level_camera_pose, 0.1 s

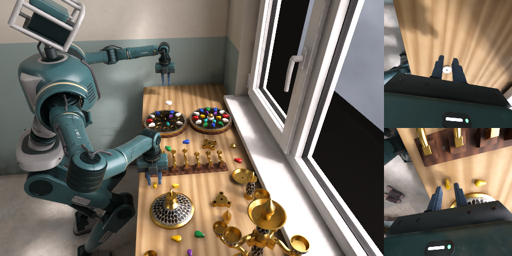R -142 782 753, 0 100 0, 99 0 13, 29. L -151 723 1499, 1 100 0, 100 -1 1, 21. Base. Camera 1505, 0 57 82, 100 0 0
R465696438500600500599500513029 L462681625501600500600499501021 B500500500

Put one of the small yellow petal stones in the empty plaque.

R464698438500600501599500514029
